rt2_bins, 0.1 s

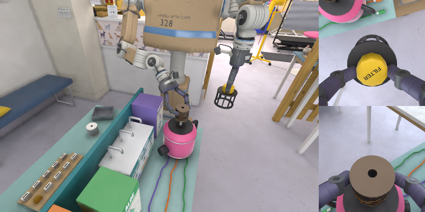R 486 111 245, 49 65 -58, 80 -60 0, 50, tips 0 -33 146, 0 34 146. L 431 275 352, 0 0 -100, -97 24 0, 35, tips 0 27 146, 0 -25 146. Camera 1029 160 657, -77 -21 -60, -27 96 2

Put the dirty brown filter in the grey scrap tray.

0 128 126 144 128 128 128 183 128 128 128 128 128 128 128 128 128 128 128 128 213 128 128 128 128 128 128
